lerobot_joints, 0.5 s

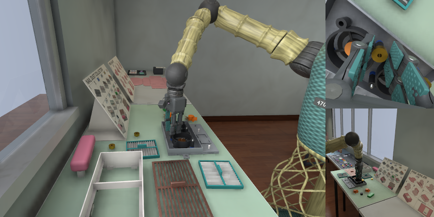R joints 122 38 42 115 -77 -56 -139, 663 -180 64, 0 0 -100, 37 -93 0, 28. Torso joints 569. Base. Camera 797 507 426, -12 -92 -36, -99 11 4
{"j1.pos": 121.7, "j2.pos": 37.9, "j3.pos": 41.7, "j4.pos": 115.4, "j5.pos": -76.5, "j6.pos": -56.3, "j7.pos": -138.7, "grip.pos": 25, "t1.pos": 569.4, "forward.pos": 0.0, "left.pos": 0.0, "turn_left.pos": 0.0}

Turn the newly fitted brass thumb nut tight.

{"j1.pos": 121.9, "j2.pos": 37.5, "j3.pos": 41.4, "j4.pos": 115.2, "j5.pos": -76.2, "j6.pos": -55.9, "j7.pos": -135.8, "grip.pos": 16, "t1.pos": 569.4, "forward.pos": 0.0, "left.pos": 0.0, "turn_left.pos": 0.0}
